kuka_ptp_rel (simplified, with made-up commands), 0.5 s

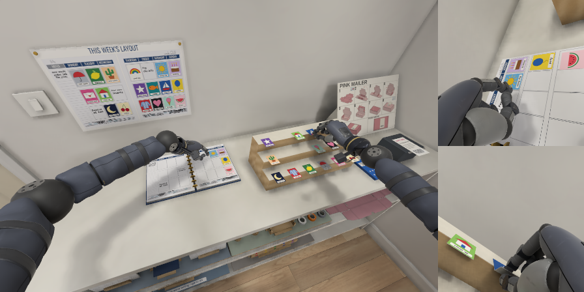R joints 8 62 -5 85 -70 13 131, 628 -501 164, 70 10 -71, 70 10 71, 0, tips 15 40 124, 17 52 125, 6 44 72, -10 40 64, -21 39 58. L joints 70 19 -84 70 65 -45 12, 654 4 48, 3 -2 -100, -75 67 -3, 0, tips 33 -78 94, 29 -110 122, 6 -41 64, -10 -37 59, -22 -38 54. Torso joints 667. Base. Head -9 42. Camera 133 -13 605, 73 -11 -67, -15 -99 0

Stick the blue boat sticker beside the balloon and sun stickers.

R: PTP_REL {A1 -0.08, A2 0.32, A3 -0.09, A4 0.19, A5 0.02, A6 -0.16, A7 0.32}
R: SET_thumb({thumb_x 0.9, thumb_y 4.8, thumb_z -1.8})
R: SET_index({index_x 0.6, index_y -2.1, index_z -0.8})
R: SET_middle({middle_x 0.0, middle_y 0.1, middle_z -5.2})
R: SET_ring({ring_x 0.1, ring_y -0.1, ring_z -4.2})
R: SET_little({little_x 1.0, little_y 0.0, little_z -3.2})
